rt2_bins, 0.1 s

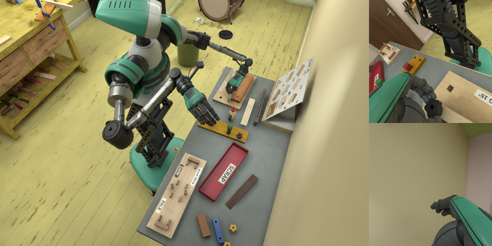R 480 -297 610, 81 -14 -57, 32 -71 63, 96, tips 15 -12 123, 21 106 124, 4 106 125, -13 107 122, -28 104 102. L 409 361 90, 0 0 -100, 43 90 0, 28, tips 15 -25 124, 23 -68 125, 6 -68 125, -10 -43 56, -22 -42 51. Base. Camera 627 -888 1375, -25 54 -81, 91 42 0

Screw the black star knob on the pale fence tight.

0 128 128 128 128 128 128 0 128 128 128 128 128 128 128 128 128 128 128 128 128 128 128 128 128 128 128 128 121 218 128 128 128 128 128 128 128 128 128 128 128 128 128 128 128 128 128 128
